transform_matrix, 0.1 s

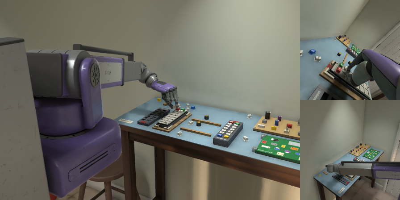R 736 79 57, 3 -34 -94, 4 -94 34, 0, tips 15 36 122, 16 62 122, 7 32 71, -8 28 66, -17 31 57. Base. Camera -411 -571 559, 78 53 -34, 55 -83 -3
matrix: 0.999 0.042 0.028 0.736 0.049 -0.938 -0.343 0.079 0.012 0.344 -0.939 0.057; gripper: 0.000; thumb: 0.015 0.036 0.122; index: 0.016 0.062 0.122; middle: 0.007 0.032 0.071; ring: -0.008 0.028 0.066; little: -0.017 0.031 0.057
base: 0.000 0.000 0.000

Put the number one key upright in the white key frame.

thumb: 0.017 0.047 0.117; index: 0.017 0.053 0.120; ring: -0.008 0.028 0.064; little: -0.016 0.031 0.057
